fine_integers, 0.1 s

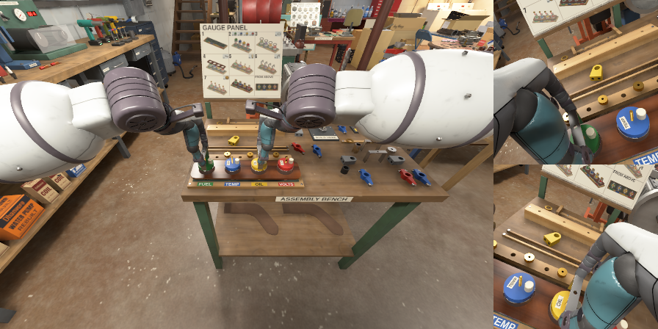R 689 -42 111, 3 21 -98, 100 0 3, 36, tips 21 19 153, 21 95 154, 9 56 78. L 689 134 104, 3 -19 -98, -100 -4 -2, 35, tips 22 -20 153, 22 -95 154, 9 -55 79. Base. Head 0 43. Camera 262 0 449, 73 0 -68, 0 -100 0
68870,-4236,11123,-21165,-21213,-2582,3577,2122,1948,15294,2136,9529,15434,887,5602,7830,68858,13392,10429,21726,-20897,2324,3528,2153,-1960,15329,2173,-9543,15448,878,-5513,7879,0,0,0,14,7502

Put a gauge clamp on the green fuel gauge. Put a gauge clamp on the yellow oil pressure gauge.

68876,-4235,10024,-21175,-21230,-2620,2068,2175,3396,15105,2308,8133,15247,886,5604,7820,68859,13390,9529,21720,-20892,2342,2049,2332,-3457,15129,2349,-8082,15266,879,-5590,7886,17,-6,0,20,7505
